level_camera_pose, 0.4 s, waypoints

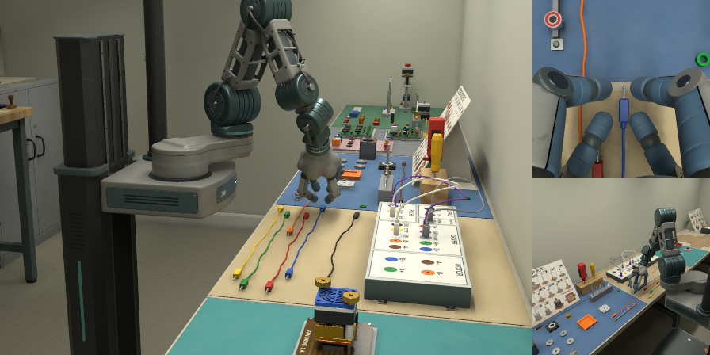R 150 474 1723, 13 85 52, 54 37 -75, 32, tips 0 -25 157, 25 0 158, 0 26 157, -25 0 157. Base. Camera 525, 0 24 97, 100 -1 0
R538618681513585552554537425032t500500500i500500500m500500500r500500500 B500500500

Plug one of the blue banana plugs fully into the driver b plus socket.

R538626680512585552554538425022t500505500i494500500m500495500r505500500
